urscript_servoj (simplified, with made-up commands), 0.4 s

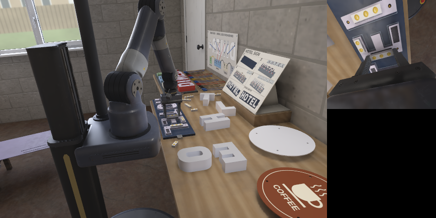R joints -56 49 103 0 28 145, 280 321 45, 0 0 -100, -100 0 0, 65. Torso joints 565. Base. Camera 114 -775 540, 10 92 -38, 99 -14 -7
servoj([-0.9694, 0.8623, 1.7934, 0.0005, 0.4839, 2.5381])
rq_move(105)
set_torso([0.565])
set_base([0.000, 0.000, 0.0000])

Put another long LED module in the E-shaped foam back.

servoj([-0.9683, 0.8689, 1.7930, 0.0011, 0.4776, 2.5365])
rq_move(124)
set_base([0.000, 0.000, 0.0001])
